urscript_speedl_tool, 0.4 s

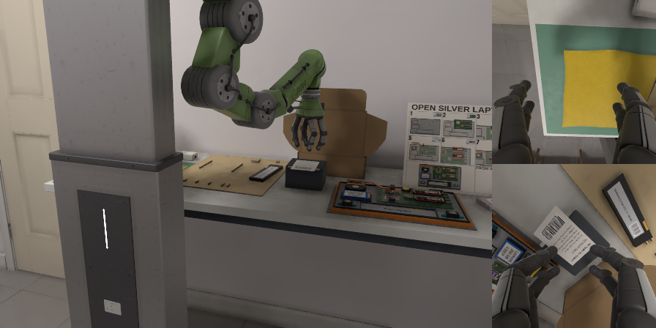R 204 282 1278, 0 100 -1, -46 1 89, 48, tips 18 -32 146, 18 32 146, -18 32 147, -18 -32 146. L -475 285 1496, 0 100 0, 96 0 -29, 126, tips 18 74 147, 18 -74 147, -18 -74 147, -18 74 147. Base. Camera 1220, 0 26 96, 100 -1 0

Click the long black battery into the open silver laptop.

speedl(in_tool([0.078, 0.239, 0.061, 0.01, 0.00, -1.13]), a=5) # right
rq_move(156) # right
set_thumb([0.000, 0.000, 0.000]) # right
set_index([0.000, 0.000, 0.000]) # right
set_middle([0.000, 0.000, 0.000]) # right
set_ring([0.000, 0.000, 0.000]) # right
speedl(in_tool([0.000, 0.000, 0.000, 0.00, 0.00, 0.00]), a=5) # left
rq_move(0) # left
set_thumb([0.000, 0.000, 0.000]) # left
set_index([0.000, 0.000, 0.000]) # left
set_middle([0.000, 0.000, 0.000]) # left
set_ring([0.000, 0.000, 0.000]) # left
set_base([0.000, 0.000, 0.000])
